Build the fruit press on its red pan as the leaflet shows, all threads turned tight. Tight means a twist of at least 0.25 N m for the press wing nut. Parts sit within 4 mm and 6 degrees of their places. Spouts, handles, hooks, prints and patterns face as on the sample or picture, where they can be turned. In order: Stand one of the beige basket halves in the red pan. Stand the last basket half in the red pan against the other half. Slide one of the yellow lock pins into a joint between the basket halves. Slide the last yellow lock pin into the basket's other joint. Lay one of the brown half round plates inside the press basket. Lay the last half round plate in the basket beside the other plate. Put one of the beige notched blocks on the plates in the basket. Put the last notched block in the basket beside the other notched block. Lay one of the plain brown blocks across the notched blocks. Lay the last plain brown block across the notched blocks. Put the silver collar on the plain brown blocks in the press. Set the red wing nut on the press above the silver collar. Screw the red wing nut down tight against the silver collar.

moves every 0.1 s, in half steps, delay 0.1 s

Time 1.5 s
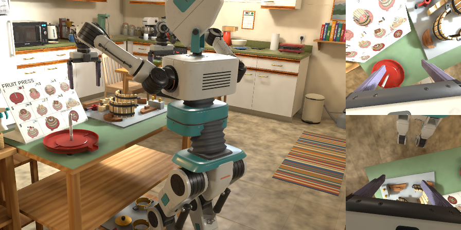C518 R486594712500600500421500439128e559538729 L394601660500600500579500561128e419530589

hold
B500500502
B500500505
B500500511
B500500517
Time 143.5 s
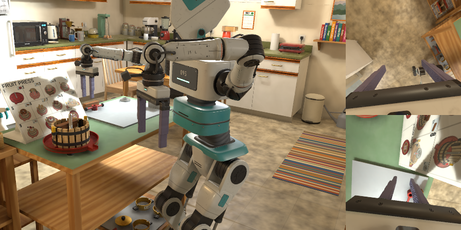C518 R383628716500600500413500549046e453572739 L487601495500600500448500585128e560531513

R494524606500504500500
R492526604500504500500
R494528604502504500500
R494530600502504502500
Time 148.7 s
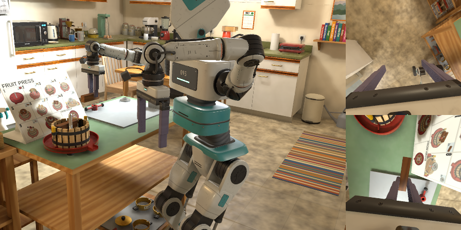C518 R396621691499600500416500554025e453573739 L487601495500600500448500585128e560531513

R510482396
R510484396
R508484396498498500500
R506484396
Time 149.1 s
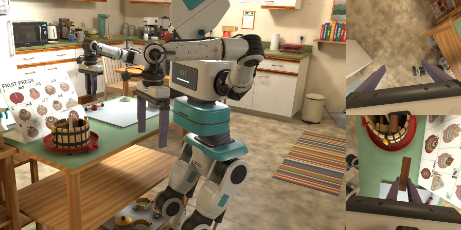C518 R399617668499600500416500554025e442571728 L487601495500600500448500585128e560531513

R504486396
R502486396
R500488396500498500500
R500488396e472472416
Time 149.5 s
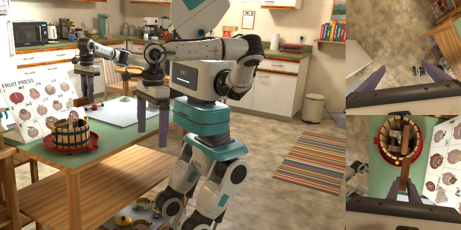C518 R399614645500600499415500553025e432570712 L487601495500600500448500585128e560531513

R498490396e480466418
R496490396e484476412
R496496406498500502500
R496500420498498502500
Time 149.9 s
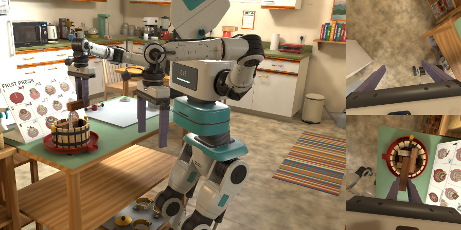C518 R399612622500600500415500552025e427564691 L487601495500600500448500585128e560531513

R496508446
R498522472
R498542490
R500556498
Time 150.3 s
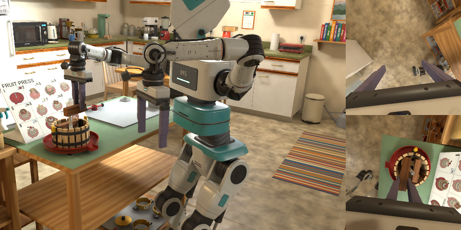C518 R398615612499600499414500552025e426564680 L487601495500600500448500585128e560531513

R500550500
R500536500
R500518500
hold
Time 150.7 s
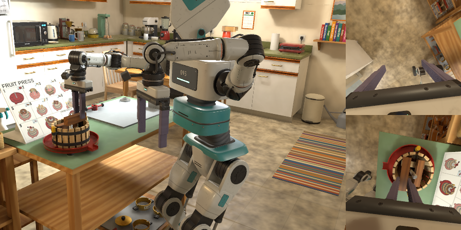C518 R398625612499600499414500552025e426569681 L487601495500600500448500585128e560531513

hold
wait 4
R492502506
R486508512500498500500
R488524510
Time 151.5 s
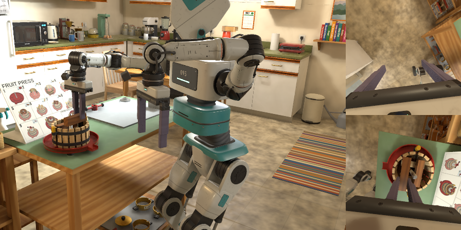C518 R398625612499600499414500552025e426570682 L487601495500600500448500585128e560531513

R494540504
R498540500
R500530500
R502516500
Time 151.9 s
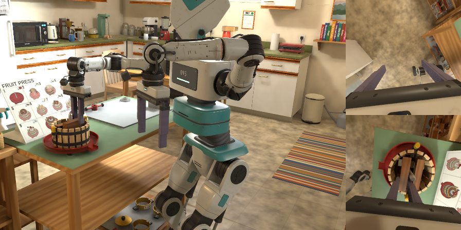C518 R396632613500600499414500551025e426573683 L487601495500600500448500585128e560531513

hold
hold
hold
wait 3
R498504498
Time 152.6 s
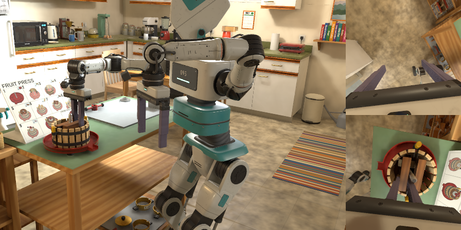C518 R396635613499600499414500551025e426574683 L487601495500600500448500585128e560531513

R498510498
R500512500
R500512500
hold
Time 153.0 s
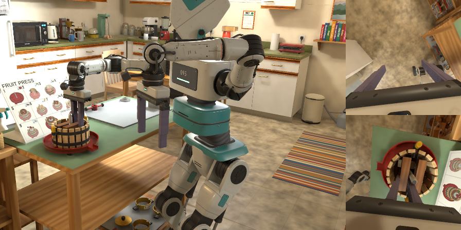C518 R396636613499600499414500551025e426574683 L487601495500600500448500585128e560531513

hold
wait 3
R500500500500498500510
R500500500500498500507
hold
